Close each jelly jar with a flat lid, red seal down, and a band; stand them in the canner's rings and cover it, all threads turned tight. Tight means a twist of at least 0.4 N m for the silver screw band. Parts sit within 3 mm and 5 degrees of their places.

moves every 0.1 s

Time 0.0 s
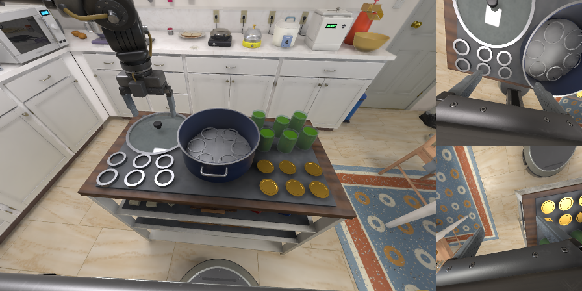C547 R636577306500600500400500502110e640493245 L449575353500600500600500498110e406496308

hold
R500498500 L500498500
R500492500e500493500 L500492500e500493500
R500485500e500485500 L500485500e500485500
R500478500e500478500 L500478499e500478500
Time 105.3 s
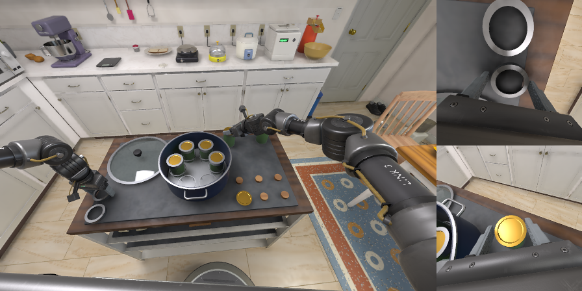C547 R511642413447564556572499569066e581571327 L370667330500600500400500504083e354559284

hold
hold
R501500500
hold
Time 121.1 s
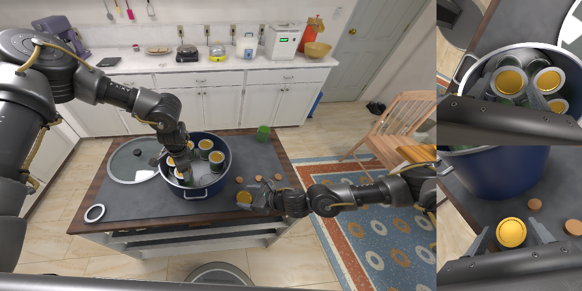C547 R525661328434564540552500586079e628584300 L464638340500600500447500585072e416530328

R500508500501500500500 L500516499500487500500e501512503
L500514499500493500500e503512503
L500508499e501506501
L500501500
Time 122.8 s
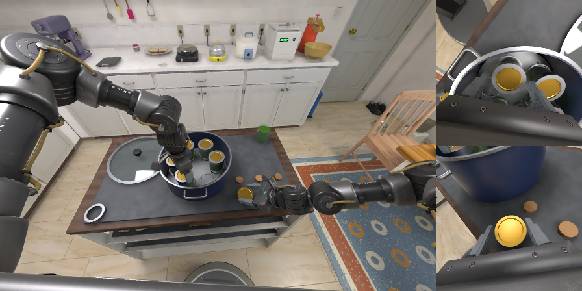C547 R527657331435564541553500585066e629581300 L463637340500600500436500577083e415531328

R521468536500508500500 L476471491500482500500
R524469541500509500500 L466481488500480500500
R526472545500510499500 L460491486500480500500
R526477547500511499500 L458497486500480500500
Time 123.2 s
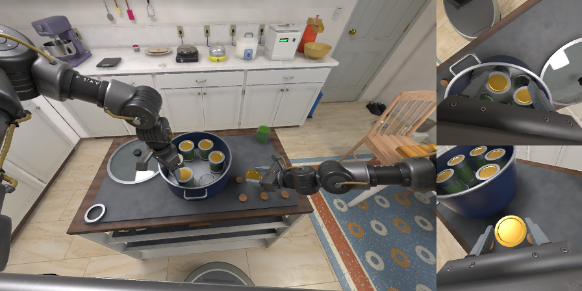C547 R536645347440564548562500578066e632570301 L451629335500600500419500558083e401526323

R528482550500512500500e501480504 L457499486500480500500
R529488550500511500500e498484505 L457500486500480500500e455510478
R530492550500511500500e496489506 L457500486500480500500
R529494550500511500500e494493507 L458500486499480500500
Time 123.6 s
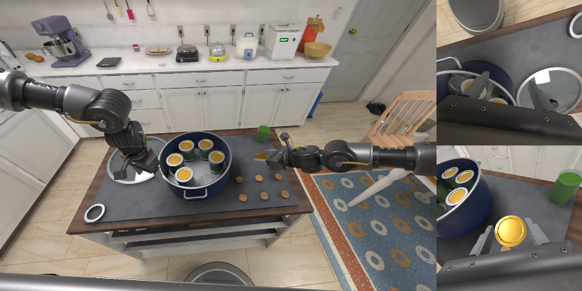C547 R547639368448564557574500568066e632563303 L433629329500600501405500533083e383529313

R530494551500511500500 L458500486500480500500
R530495550500510499500 L458500486500480501500
R530495550500511499500 L458502485500480500500e461517466
R529495549500511500500 L458504486500480500500e462520464
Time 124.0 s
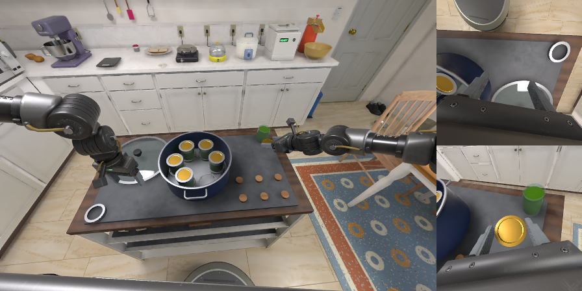C547 R559638389457565563583500556066e628562306 L416629323500600501400500504083e367532300

R527495545500509500500 L458509486500480500500
R521495537501506500500 L460514487500480500500
R515498525 L463519487499481500500
R508500511 L466523488499481501500
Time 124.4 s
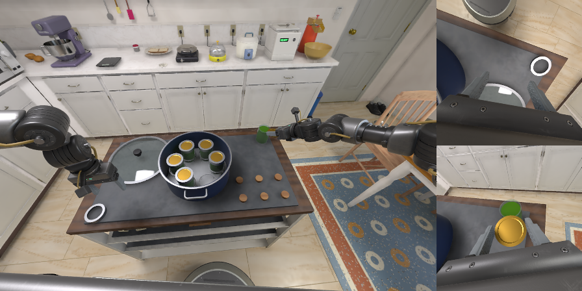C547 R568636405463564567588500548066e623562311 L400635317501600500403501476083e355540285

L467526488500480501500
L467527488501480500500
L467527488500480500500e484523471
L467527489500480500500e487523473
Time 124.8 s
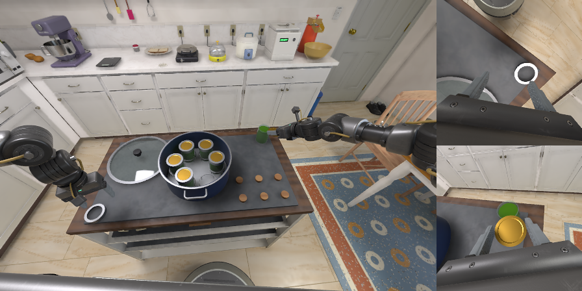C547 R568636405463564567588500548066e623562311 L387645312501600500413501450083e348548274

L468526490500482500500
L473523491501486500500
L481516494501491501500
L491508497
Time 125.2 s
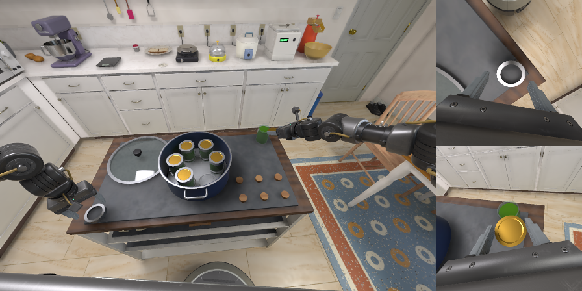C547 R568636405463564567588500548066e623562311 L375655308500600500426500433083e346554266

hold
hold
R500500500
hold
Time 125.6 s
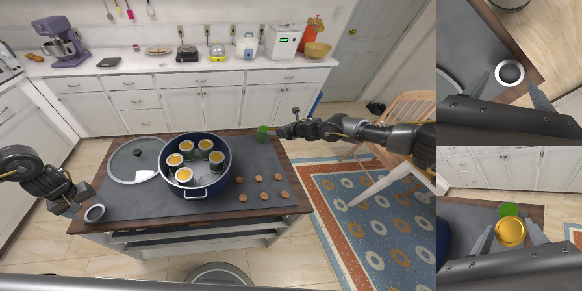C547 R568636405463564567588500548066e623562311 L375655308500600500426500433083e345554265

R496500506 L500504499
R491502516 L500511499
R485505527 L500518499499500499500e502509504
R481507535 L500521500
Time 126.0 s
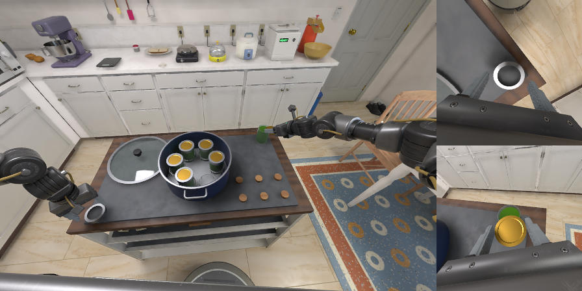C547 R566636410463564567588500548066e617564315 L375658308500600500426500433083e345555267

R482509533 L500520501
R489512521 L500516501
R496512508500500500500 L500510499
R500506502500500500500
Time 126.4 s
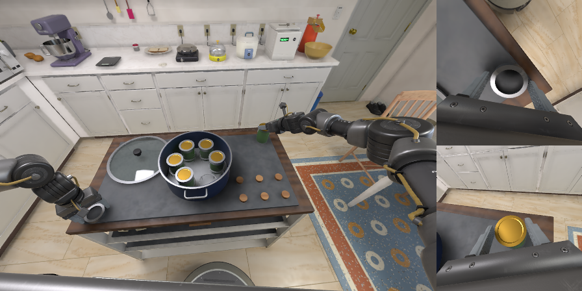C547 R560641420463564567588500548066e606568320 L375666307501600499426500433083e347558269

hold
L500500500
hold
hold
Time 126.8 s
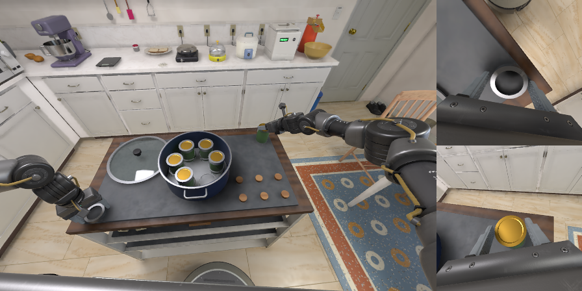C547 R560641421463564567588500548066e605569320 L375666308500600500426500433083e347558269

hold
R501500499500500500515 L501499500500500500460
L500499500500500500460
L500500500500500500460
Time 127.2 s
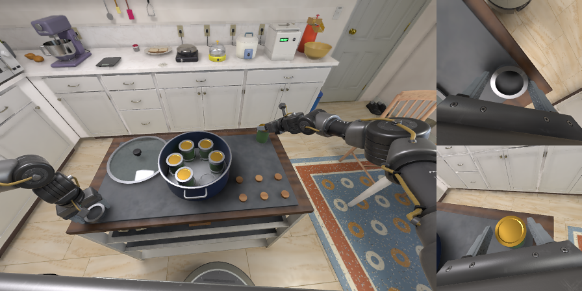C547 R560641420463564567588500548080e605569320 L375666308500600500426500433082e347558269

L500500500500500500460
L500500500500500500490
L500500500500500500490
R500503501503500502500 L500495500500500500490
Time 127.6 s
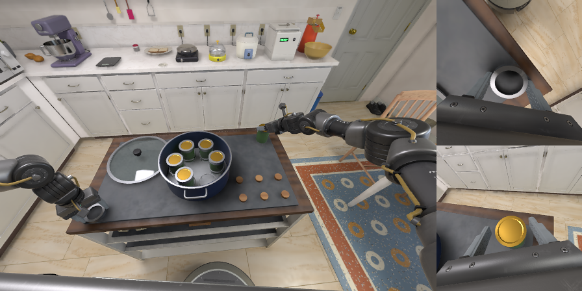C547 R560641421463564567588500548081e605569320 L375666308500600500426500433072e347558269

R499509501509500505500 L500486500
R500514501513500507500 L502476500500497500500
R501514501515500508500 L504468500500491501500
R501513501516500508500 L507464501500486501500
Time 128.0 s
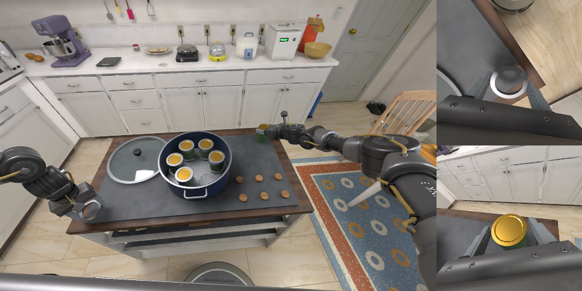C547 R560646421458550576588500548081e607579317 L375657308500600500430500429072e346555266

R499515500516500508500 L509464503500483500500
R499515501516500508500 L512465504500482500500
R499514502516500509500 L515467505499481500500
R500511500513500507500e469538491 L517468505499481500500
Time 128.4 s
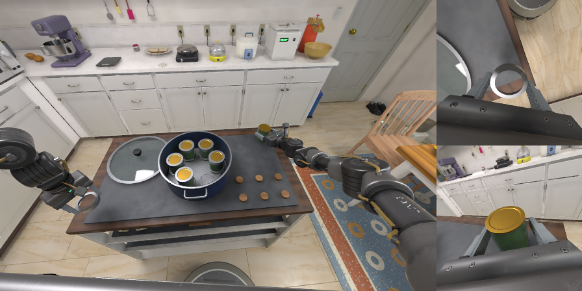C547 R559652422453525585587501549081e601596312 L381641310500600500453500412072e345552266

R500507499 L519469506499481500500
L519470506500482500500
L518473505500484500500e505484513
L512481503500489500500e504485509
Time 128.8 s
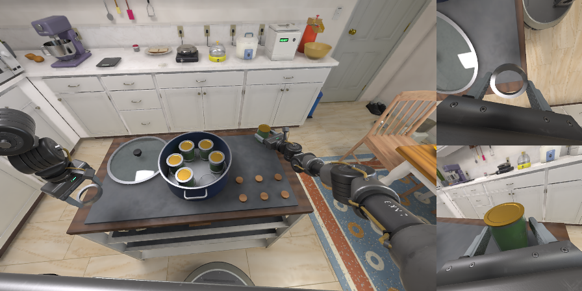C547 R559654421453521585587500548081e596602311 L388630312500600501475500403072e347547271

L506491502
L501498500499498500500
hold
R500499500 L500500500500500500500
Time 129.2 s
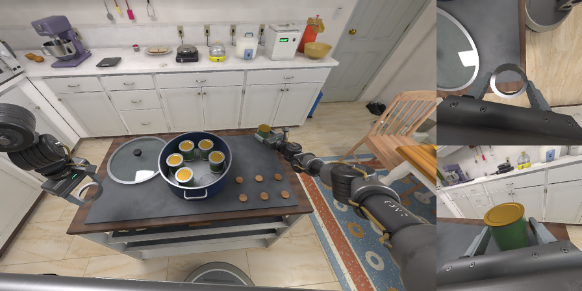C547 R559654421453522585587500548081e596602311 L389629312500600500478500402072e348545272

R500499500501500500460
R501500500501500500460
R500501499500500500460 L500500500
R500500500500500500460
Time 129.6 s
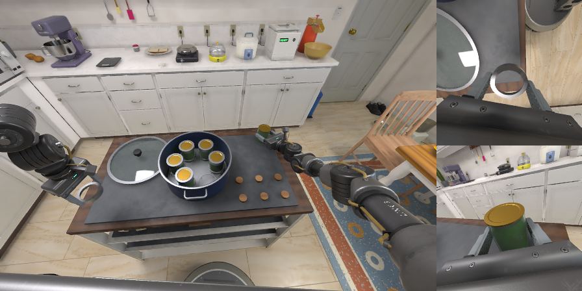C547 R559654421453521586588500548069e595602311 L389629312500600500478500403072e348545272

R500500500500500500490
R500500500499500500490
R500498500500500500490 L502499500500499500500
R500490498 L514495504500495500500e505490512
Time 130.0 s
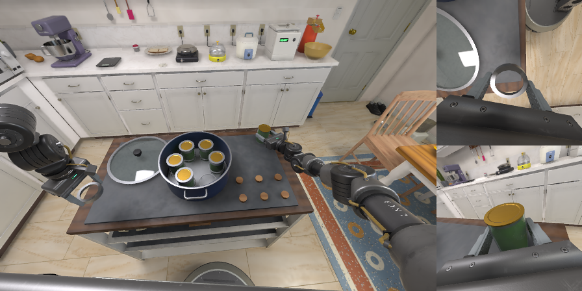C547 R559654421453521586588500548069e596602310 L390629312500600500479500402072e348545272

R499479495 L528489508500490500500e514480526
R499462489 L541483512500486500500e522471537
R499453482 L548480513500483500500e529471542
R498445478 L551478515500481500500e533472543
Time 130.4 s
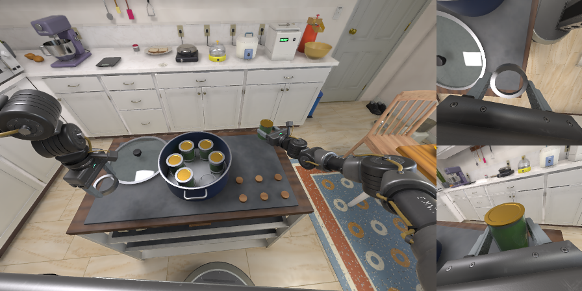C547 R559640416453522586588500548069e610590310 L406622318500600500499500400072e356535286

R494446475 L551479515500481500500e537476542
R486452470 L550480514500481499500e539476537
R477459465 L551480515500481499500e543469533
R469472461 L551479515501481499500e547469529
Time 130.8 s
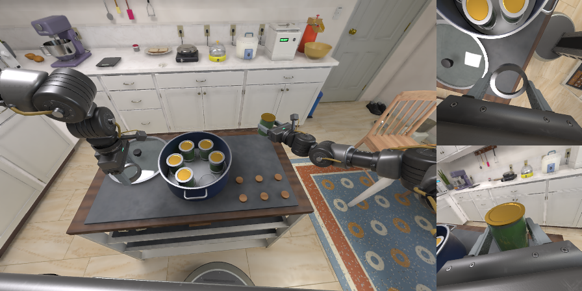C547 R553622403453522586588499548069e625577305 L427614325500600500526500403072e372524302

R464483460 L551479515501481500500e547475527
R461491459 L551479515500481500500e546481524
R458494459 L551480516500481499500e546483521
R457497458 L551480516500481499500
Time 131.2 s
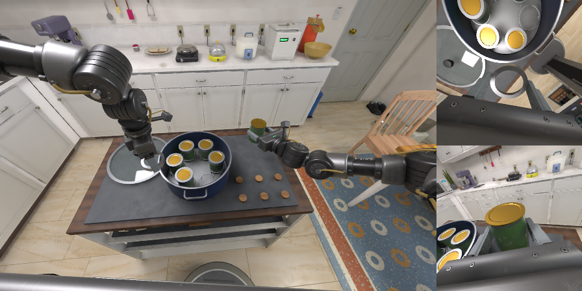C547 R538619386453521586588499548069e626578304 L448605332500600500551500414072e391515313

R458496459 L551480515500481499500
R459496458e482521506 L551481514500481500500
R459496458e477525507 L552483515501481500500
R459497458e472532505 L553486515501481500500
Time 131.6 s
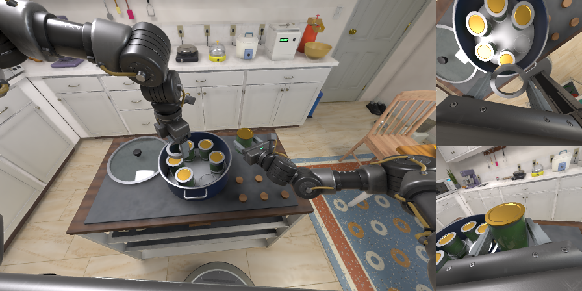C547 R522618369453521586588500548069e619586306 L469598339500600500572500431072e411510319

R460497460e467538502 L554489516501481499500
R467498466e467536500 L553493516500482500500
R474498474 L554496516500482500500
R486498486 L554499516501482500500
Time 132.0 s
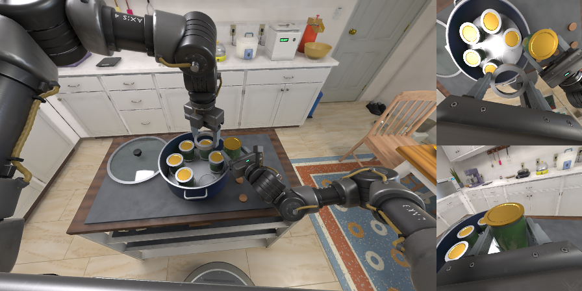C547 R510618356453522586588500548069e607599307 L491595346500600499588500452072e433510323

R494498494 L554500516501481499500
R500499499 L547501514501484499500
L539502512501487500500e543507495
L524504507501492500500e529505496
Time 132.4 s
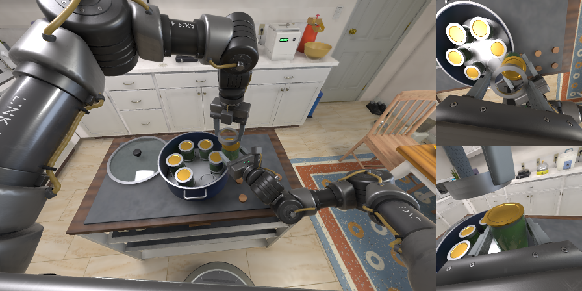C547 R509618356453521586588500548069e605602306 L509596352500600500596500472072e454514323

R499498499 L512505503
L503505501
L500504501
hold
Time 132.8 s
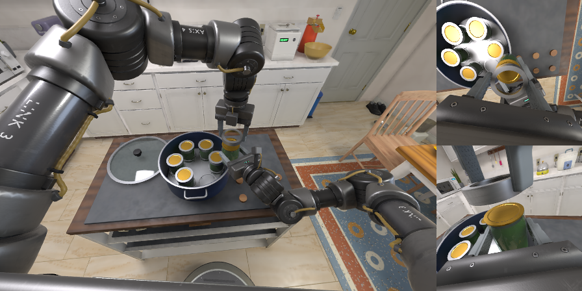C547 R509618356453521586588500548069e605602306 L511598353500600500596500473072e458515323

hold
hold
hold
hold
hold
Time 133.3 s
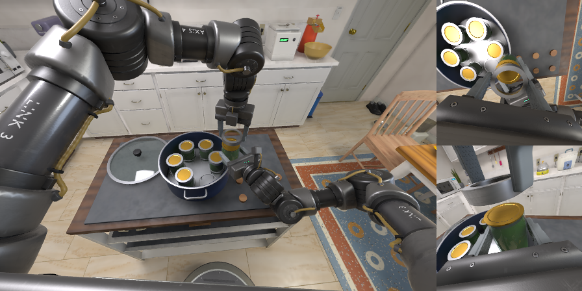C547 R509618356453521586588500548069e605602306 L511598353500600500596500473072e458515323

hold
R499498499
hold
hold
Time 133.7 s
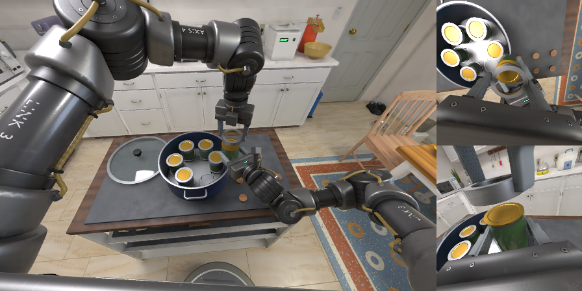C547 R509618356453521586588500548069e605602306 L511598353500600500596500473072e458515323

hold
L499510500
L498520501
L498524501
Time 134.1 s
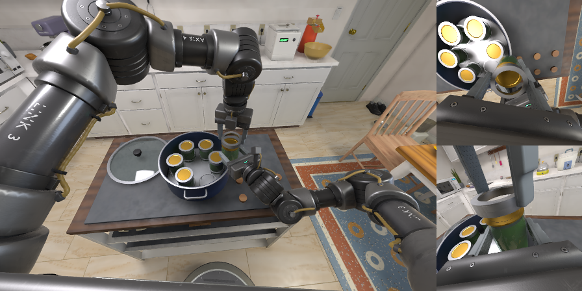C547 R509618356453521586588500548069e605602306 L510602353500600500596500473072e458518324

L499519501
L500511500
hold
R500498499501500501500
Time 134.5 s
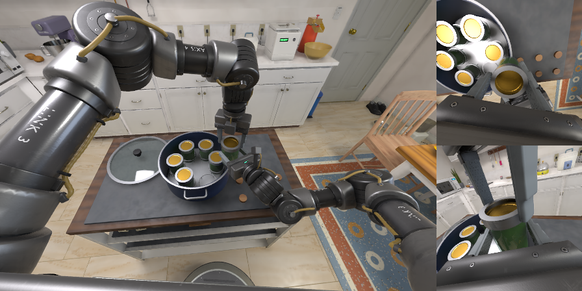C547 R509618356453521586588500548069e605602306 L510607354500600500596500473072e458522325

hold
hold
hold
L500502499
R500498499501499500500 L500505499500504500500
